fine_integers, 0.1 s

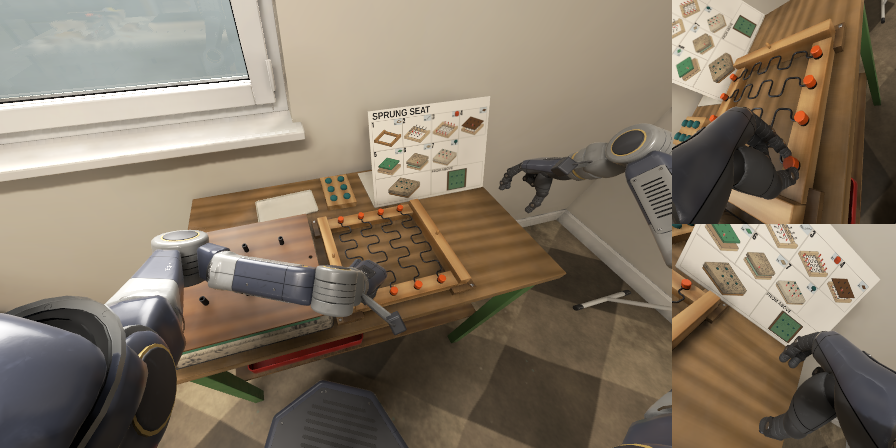R 654 -355 171, 0 0 -100, 90 43 0, 72, tips 15 3 125, 23 90 126, 6 91 126, -10 40 66, -21 39 60. L 368 -15 47, 0 -1 -100, -90 44 0, 4, tips 15 -34 125, 16 -61 126, 6 -44 66, -9 -40 58, -21 -40 53. Base. Head 11 50. Camera 110 14 610, 63 13 -77, 19 -98 0
65431,-35454,17066,-16739,-26573,39,7213,1498,312,12463,2348,8980,12568,603,9069,12573,-1021,4020,6595,-2125,3907,5951,36849,-1546,4719,16626,-26638,96,394,1541,-3357,12459,1615,-6096,12609,647,-4406,6617,-946,-4009,5833,-2096,-3958,5261,0,0,0,1959,8700

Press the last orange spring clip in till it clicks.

65404,-35450,17071,-16734,-26565,50,6791,1501,717,12464,2346,8590,12567,603,8569,12573,-1033,4035,6531,-2086,3912,5953,36825,-1540,4805,16621,-26639,96,0,1591,-4157,12208,1665,-5196,12309,644,-4406,6414,-1045,-4104,5732,-2089,-4036,5148,22,-5,0,1952,8701
